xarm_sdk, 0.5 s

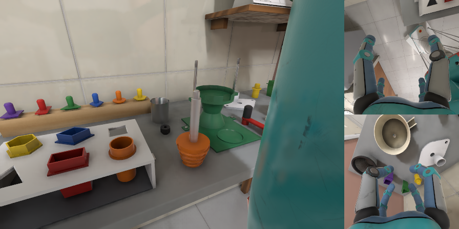R 94 -744 183, 1 -10 -99, 78 -62 7, 49, tips 0 -31 124, 31 0 124, 0 31 124, -31 0 123. L 394 139 329, 0 0 -100, 0 -100 0, 126, tips 0 73 123, 73 0 123, 0 -73 123, -73 0 123. Base. Head -56 25. Camera 128 -77 242, 50 -75 -43, -83 -56 0
right.set_servo_cartesian([93.6, -744.3, 182.9, 175.8, 4.2, 51.4])
right.set_gripper_position(330)
right.move_thumb(0.0, -31.2, 123.8)
right.move_index(31.1, 0.0, 123.7)
right.move_middle(0.0, 31.2, 123.6)
right.move_ring(-31.5, 0.0, 123.3)
left.set_servo_cartesian([394.5, 138.8, 329.1, 179.9, 0.1, 0.0])
left.set_gripper_position(850)
left.move_thumb(0.0, 72.7, 123.1)
left.move_index(72.8, 0.0, 123.1)
left.move_middle(0.0, -72.8, 123.1)
left.move_ring(-72.8, 0.0, 123.1)
base.move(0.0, 0.0, 0.0)
head.move(-56.1, 25.2)

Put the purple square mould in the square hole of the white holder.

right.set_servo_cartesian([53.6, -843.7, 131.5, 173.2, 4.9, 59.1])
right.set_gripper_position(331)
right.move_thumb(0.0, -31.1, 123.7)
right.move_index(31.4, 0.0, 123.6)
right.move_middle(0.0, 30.6, 123.5)
right.move_ring(-31.6, 0.0, 123.3)
left.set_servo_cartesian([394.7, 139.5, 329.0, 179.9, 0.2, 0.0])
